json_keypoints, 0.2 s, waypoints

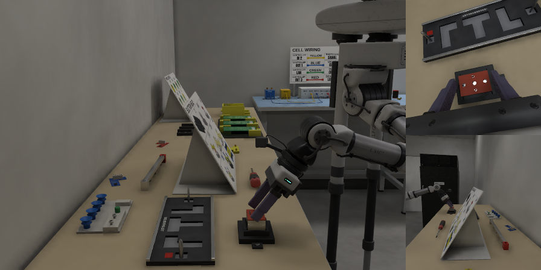R 797 57 64, 45 -40 -80, -67 -74 -1, 68. Base. Camera 1457 671 436, -62 -75 -21, -77 64 -2
{"arm": {"points": [743.2, 104.9, 159.9, 826.8, 90.0, 64.4, 768.0, 24.9, 63.4]}, "base": [0.0, 0.0, 0.000]}

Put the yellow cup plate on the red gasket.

{"arm": {"points": [743.0, 104.4, 176.4, 826.6, 89.5, 80.9, 767.8, 24.4, 79.8]}, "base": [-0.2, 0.0, 0.000]}
